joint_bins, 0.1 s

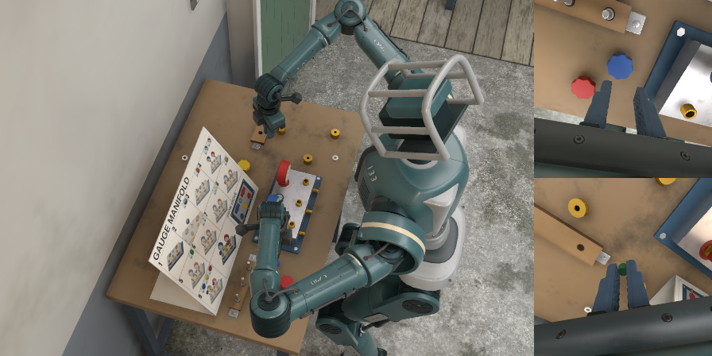R joints 109 39 -117 103 -79 72 12, 456 -172 116, 0 0 -100, -73 68 0, 10. L joints 99 52 -112 130 -92 75 -99, 326 181 79, -5 -1 -100, 8 -100 1, 28. Torso joints 384. Base. Camera 80 984 1784, 17 -51 -85, -95 -30 -1

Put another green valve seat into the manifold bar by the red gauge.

130 127 133 138 129 131 102 1 129 144 125 128 124 129 112 66 128 128 128 128
